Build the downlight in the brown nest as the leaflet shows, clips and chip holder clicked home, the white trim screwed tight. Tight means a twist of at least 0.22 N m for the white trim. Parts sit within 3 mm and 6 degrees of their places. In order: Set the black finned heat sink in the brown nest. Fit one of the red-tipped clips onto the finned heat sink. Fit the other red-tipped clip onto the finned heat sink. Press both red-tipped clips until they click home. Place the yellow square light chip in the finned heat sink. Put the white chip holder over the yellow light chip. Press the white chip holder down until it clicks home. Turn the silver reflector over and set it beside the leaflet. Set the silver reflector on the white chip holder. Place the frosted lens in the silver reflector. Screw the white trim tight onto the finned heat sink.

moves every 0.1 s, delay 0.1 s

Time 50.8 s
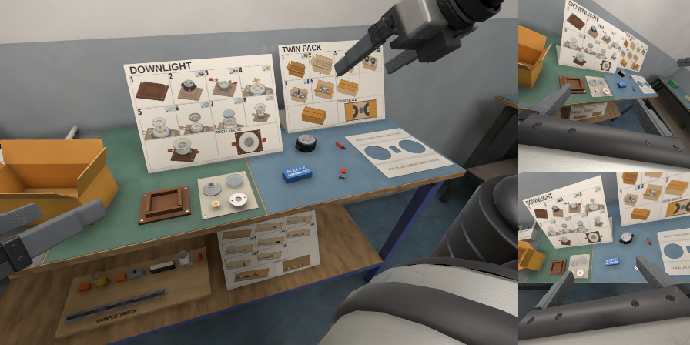C540 R546531354462572559589511545110e615527281 L445553296532533589593470477110e387557191 E460540

hold
R500497500 L500497500
R500491500e500491500 L500491500e500491500
R500483500e500482500 L500482500e500482500
R500476500e500477501 L500476500e500477500
R500474500e499477502 L500474500e499476501
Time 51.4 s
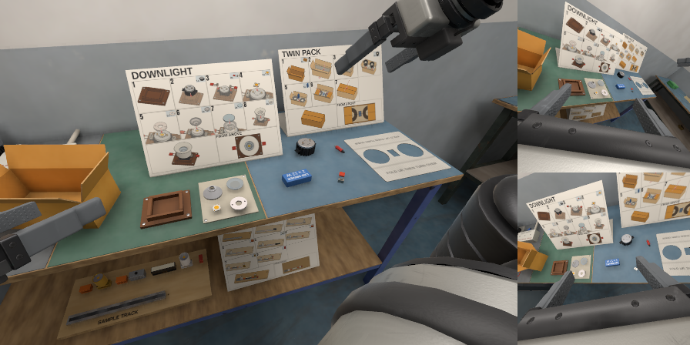C540 R546530354462571559589511545110e615527282 L445552296532532589593470477110e387557191 E460540

R500476500e500478501 L500476500e499477501
R500479500e500480500 L500479500e500479500
R500484500e501480497 L500484500e501482498
R500492500e501486496 L500492500e502490498
Le501496499
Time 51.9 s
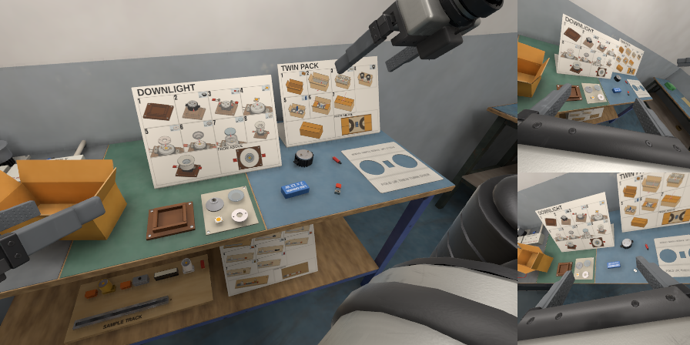C540 R546531354462572559589511545110e615527281 L445553296532532589593470477110e387557191 E460540

hold
hold
hold
hold
B503500505
B510500516
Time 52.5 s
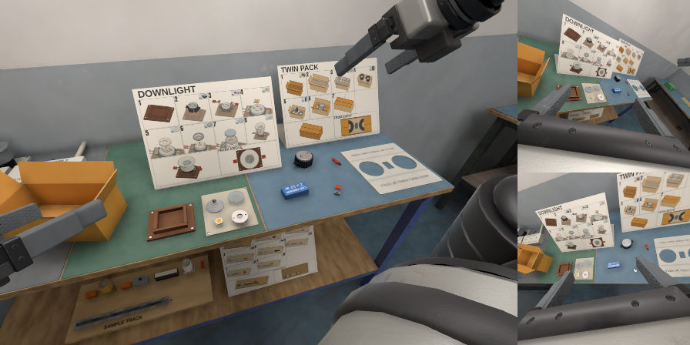C540 R546531354462571559589511545110e615527282 L445553296532533589593470478110e387557190 E460540

B518500529
R497501502 L498501501 B526501542
B533502553
R498500500 B539502562
B543503569
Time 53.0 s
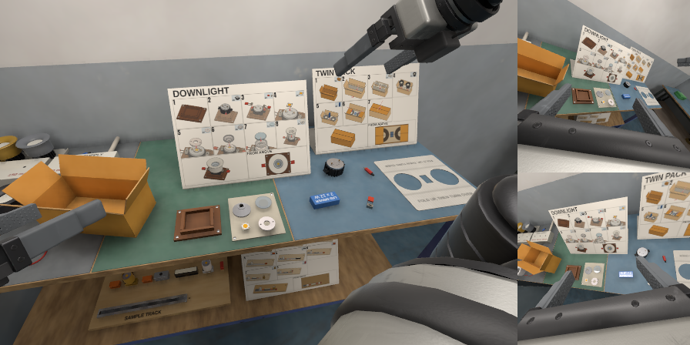C540 R546531354462571559589511545110e615527282 L444553296532533589593470478110e387557190 E460540

R499500501 L499500500 B546503574
B547503576
B547503575
B545503573
B542503568
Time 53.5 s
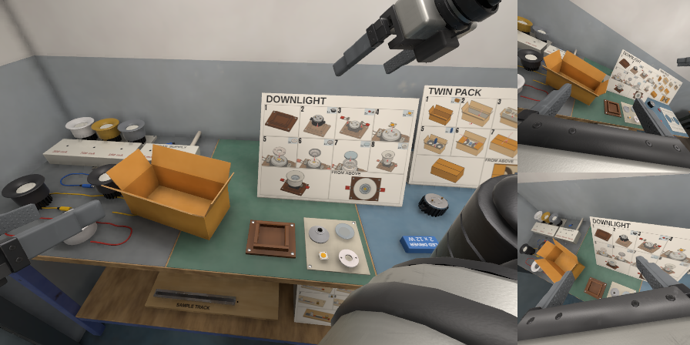C540 R546531354462572558589511545110e615527282 L444553295532533589593470478110e387557190 E460540

B537503561
B532502552
B525501541
B517500528
R502499498 B509500515
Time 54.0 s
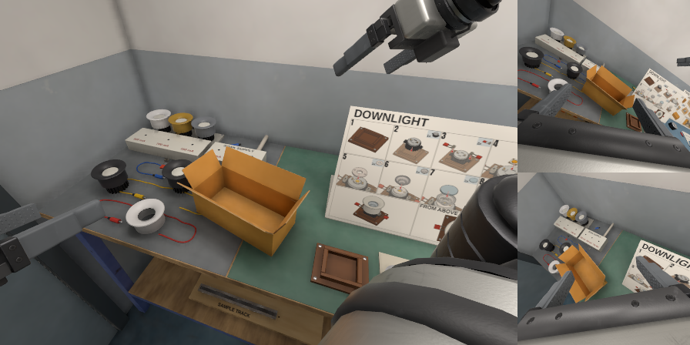C540 R546531354462572559589511544110e615527283 L444553295532533589593470477110e387557189 E460540

R503499498 L502499500 B503500502
B500500491
L501500500 B499500481
B500500472
R501500500 B500500463
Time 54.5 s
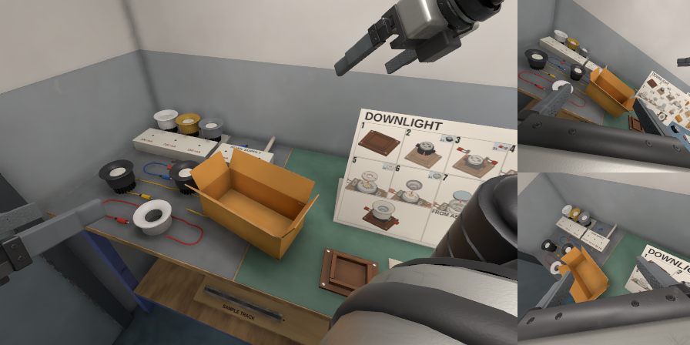C540 R546531354462572559589511545110e616527280 L445553296532532589593470477110e387557192 E460540

L500500501 B500500454
L501500501 B500500446
R501500499 B501500439
B501500434
B500500429
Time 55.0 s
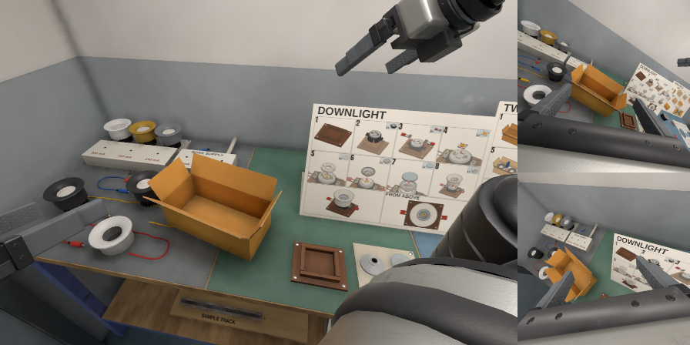C540 R547531354462571559589511545110e615527281 L445553296532532589593470477110e387557191 E460540

B500500424
R501500500 B500500421
B500500419
L500500500 B500500419
B500500419
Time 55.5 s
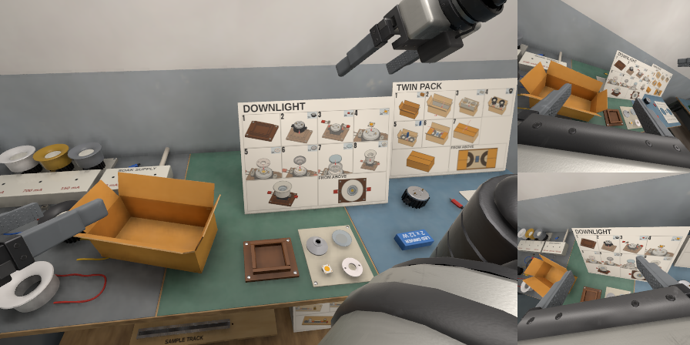C540 R547531354462571559589511545110e617527277 L445553296532533589593470477110e387557195 E460540

B500500421
B500500424
B500500428
B500500433
B500500439
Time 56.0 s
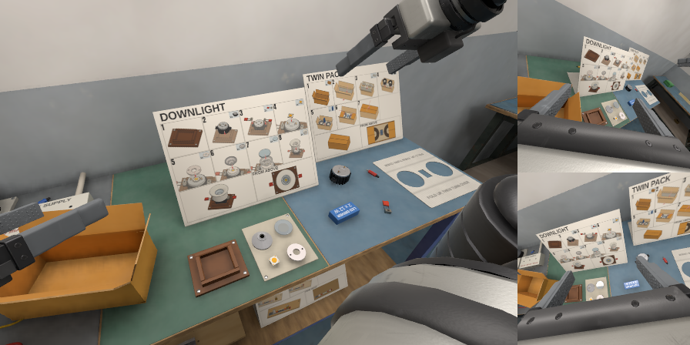C540 R547531354462571559589511545110e617527278 L445553296532533589593470477110e387557194 E460540

R499500500 B500500447
B500500455
B500500463
B500500471
R499500500 L499500499 B500500481
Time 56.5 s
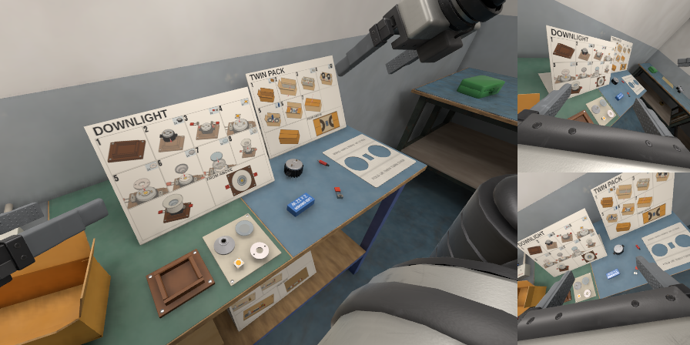C540 R547531354462571559589511545110e616527280 L445553296532533589593470477110e387557192 E460540

B500500491
hold
hold
hold
hold
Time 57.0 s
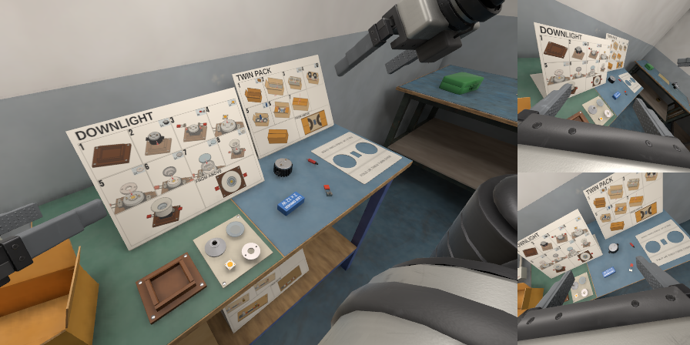C540 R547531354462571559589511545110e615527281 L445553296532533589593470477110e387557191 E460540

E504501
E523503
E553507
E587511
E613515
E625516
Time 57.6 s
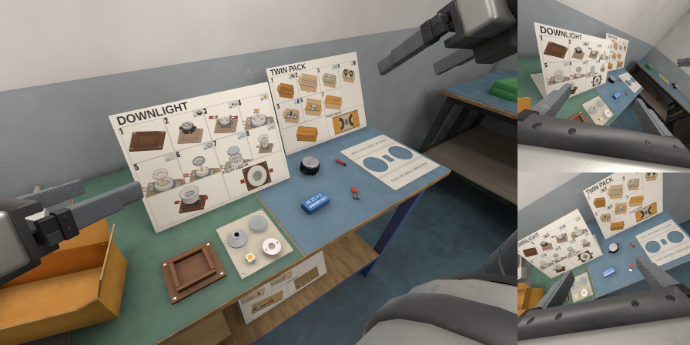C542 R568530344473572564595511528110e623527260 L458552305547533582587470461110e383557212 E470541

E620515
E599513
E565508
hold
hold
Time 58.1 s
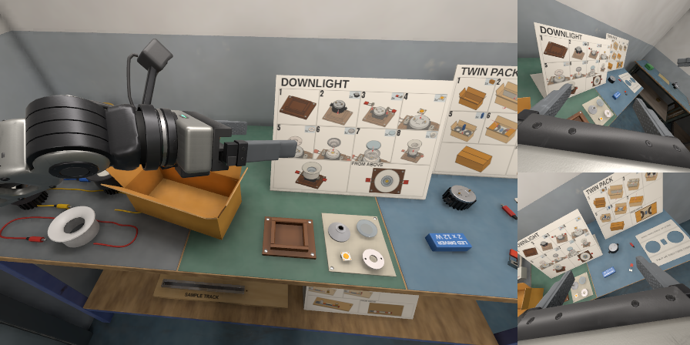C546 R622529287514571568595511469110e620525187 L509551317585533541550470419110e394555283 E505546

hold
hold
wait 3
L500499501
L500496503501499498500
L499492507501497496500
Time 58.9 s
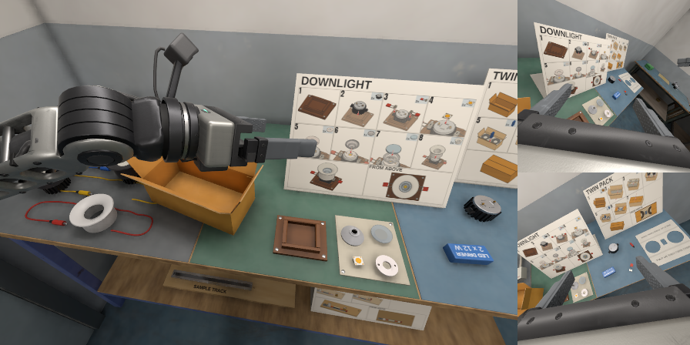C546 R624529284516571568594511467110e619525184 L511551317586533538548470417110e396555286 E506546

L499487511502496493500e498497499
L499482515503496491500e498495500
L497477517503496489500e497495499
L496472517504496486500e496496498
L495468517506496485500e496496498
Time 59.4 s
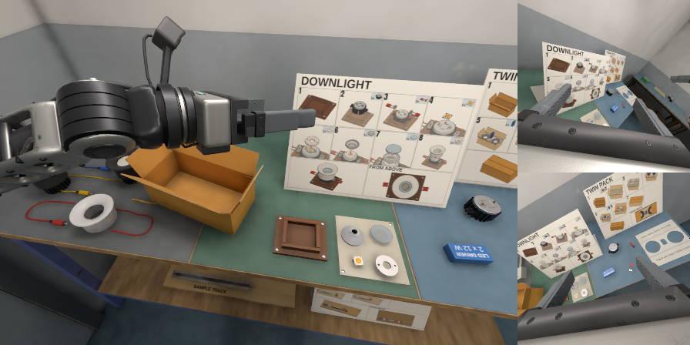C546 R624529284516572568594511467110e619525184 L510541324587516546549466419110e394553285 E506546

L493465515507498484500e496497497
L492463512507500484500e495495497
L492464507508503484500e495494497
L493466501509506486500e495494497
L493471496509509489500e496494497
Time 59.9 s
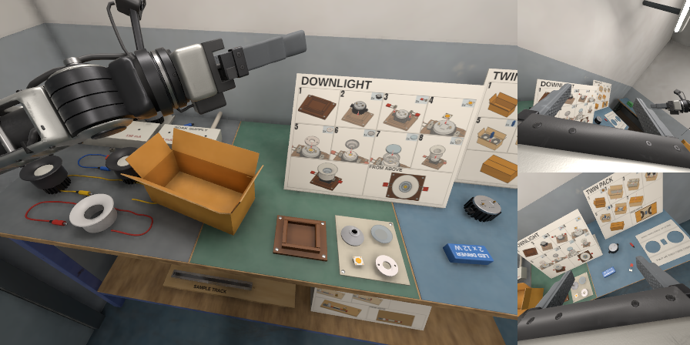C546 R624529284516571568594511467110e619525184 L506522330588484545538464414110e392550284 E506546

L493476492509512493500
L494485488508514497500e495494496
L494496486506515502500e494493495
L494509486504515509500e493493494
L493520489501514515500e493493494
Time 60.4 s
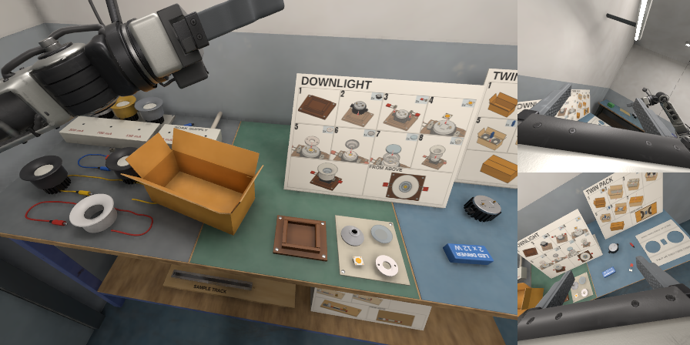C546 R624529284516571568594511467110e619525184 L503514325595475520514475404110e388546281 E506546

L491531494498511521500e494492495
L485540501496507525500e495493495
L478548509493503529500e495493495
L470552516490497532500e495492495
L461553522488491533500e494491494
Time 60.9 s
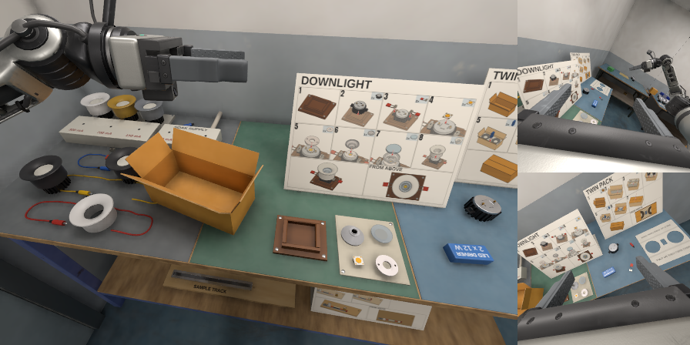C546 R624528284516571568594511467110e619525184 L496531324599513506509474404110e386543279 E506546

L451551527487485533500e495493494
L443546529486480532500e496494495
L437540529487476531500e496494495
L432533527488472528500e496495494
L430525525490470526500e497495496
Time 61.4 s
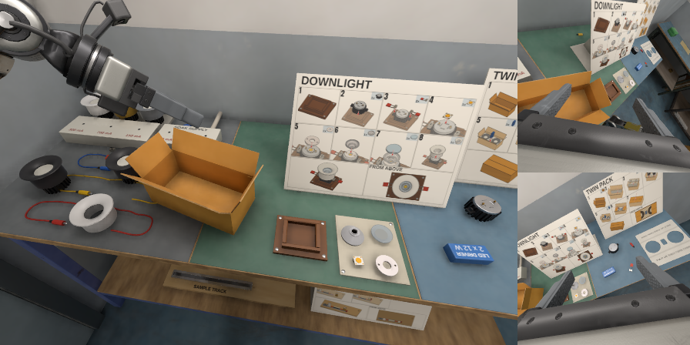C546 R624528284516572568594511467110e619525184 L469557338570568521554469421110e383539276 E506546

L430518520492469523500e497494496
L433511516493469520500e497495496
L437506511495470518500e498496497
L443502507497473515500e499497498
L451499504498476513500
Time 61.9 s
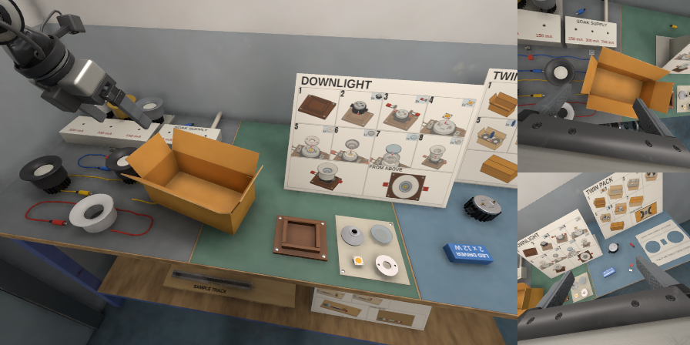C546 R624528284516571568594511467110e619525184 L432566348520592534595491469110e382537273 E506546

L460498501499479510500
L469497500500483508500
L477497499500488506500
L486498499500493504500
hold
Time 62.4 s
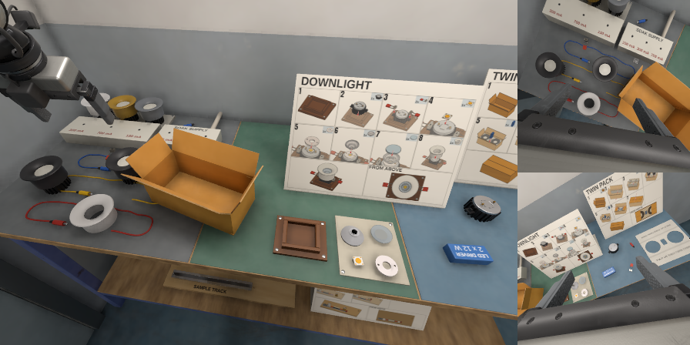C546 R624529284516571568594511467110e619525184 L411565349490593534599509506110e381536271 E506546

hold
hold
L500500500
R500503502499498499470 L500500500
R502511507495494495500
R505522514491488490500
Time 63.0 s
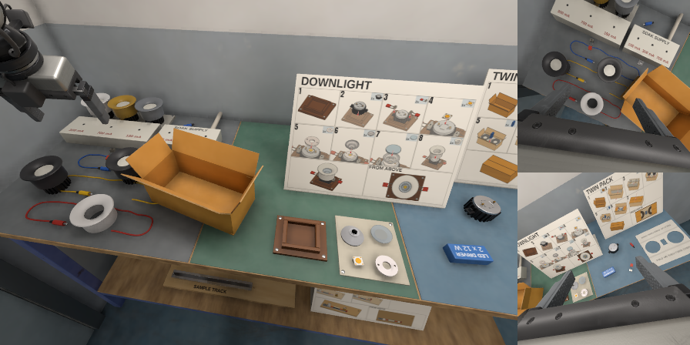C546 R624530285516572567595509469082e619524185 L410565349489593534599509507110e381536271 E506546

R508532521486482485500
R510539525483478482500
R511542527482475482500
R511542527482474483500
R510542527483473485500
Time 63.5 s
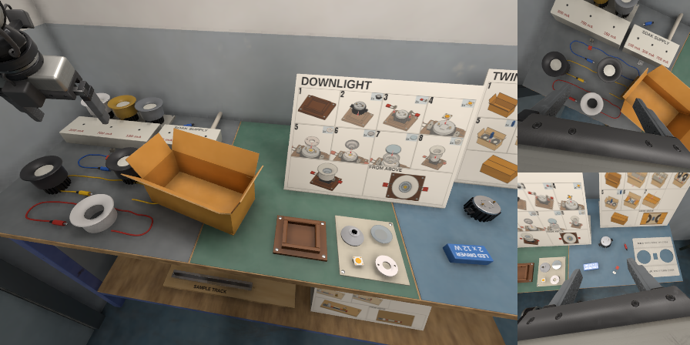C546 R629549297516585551597477508080e628523202 L410565349489593534599509507110e380536271 E506546

R509542527483472487500
R510542527483471488500
R510541527484471489500
R510541527485470492500
R510541527485469494500
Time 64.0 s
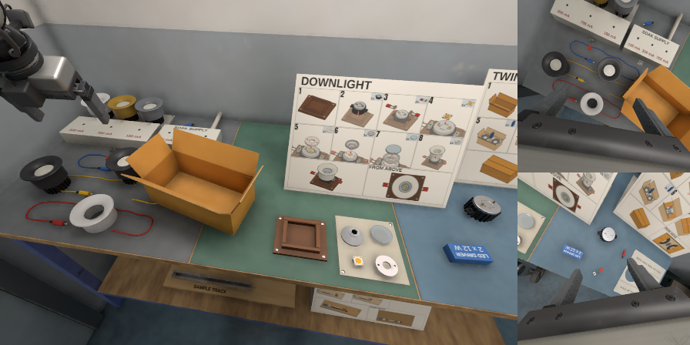C546 R634572311514594530570469564080e632531226 L410565349489593534599509507110e380536271 E506546

R509541527486468495500
R509541527487468496500
R509540528488468499500
R509539528489468501500e484516547
R509537527491469502500e481511548
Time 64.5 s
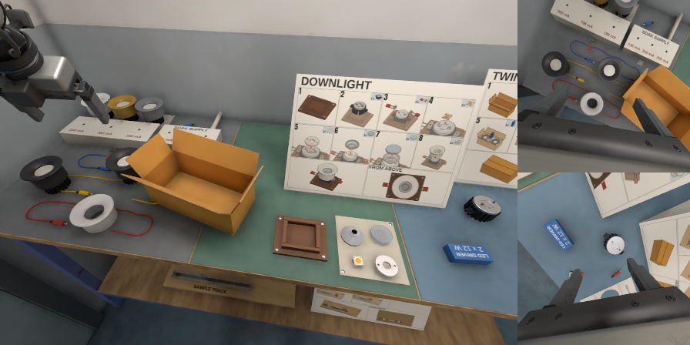C546 R638592325507599513525485596080e628540246 L410565349489593534599509507110e380536271 E506546

R509534525492471502500e475512548
R507526520494477502500e474511543
R504518513496484501500e479506533
R503508507498492500500e487501517
Re496499506
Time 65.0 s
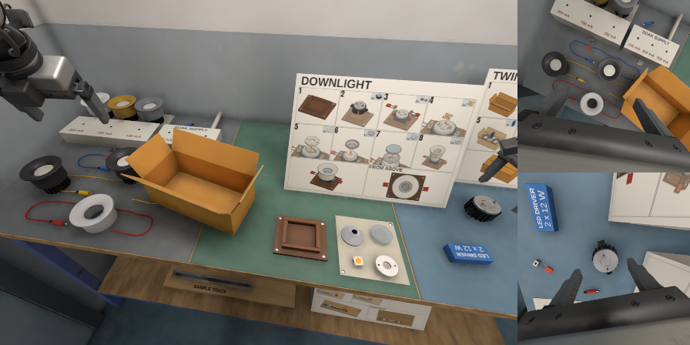C546 R642608336500600500479500598080e616546269 L410565349489593534599510507110e380536271 E506546

hold
hold
hold
R500501500
R501505500501501500500
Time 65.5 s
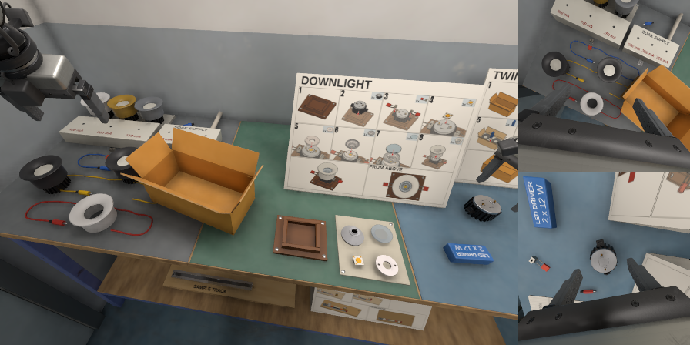C546 R642608337500600500477500597080e615545270 L410564349489593534599509507110e381535271 E506546

R502509500501502500500
R502511500
R501512500500501500500
R501512500
R501512500
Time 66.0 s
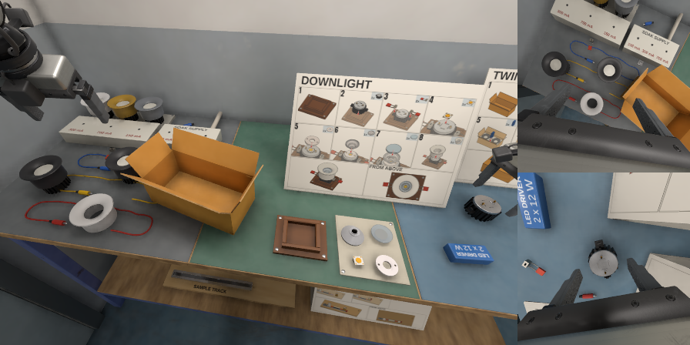C546 R643614336500600500480500598080e614547271 L410564349489593534599509507110e381535271 E506546

R500512500
R499512500
R500512500
R500511500
R500506500
